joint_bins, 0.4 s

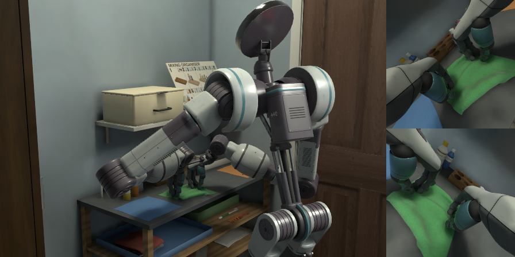R joints 33 18 -42 120 12 -82 21, 546 42 21, 0 -1 -100, 88 47 -1, 5, tips 21 45 154, 30 81 155, 5 61 155. L joints 37 55 -53 132 14 -75 64, 499 180 20, 0 0 -100, -100 4 0, 0, tips 22 -50 152, 30 -76 154, 6 -64 154. Torso joints 511. Base. Camera -1296 1068 718, 86 -47 -19, -48 -88 0

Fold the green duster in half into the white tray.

128 128 128 128 128 128 128 0 129 130 127 128 126 127 129 127 127 128 128 128 127 128 129 128 0 128 128 128 128 128 128 128 129 127 128 128 128 128
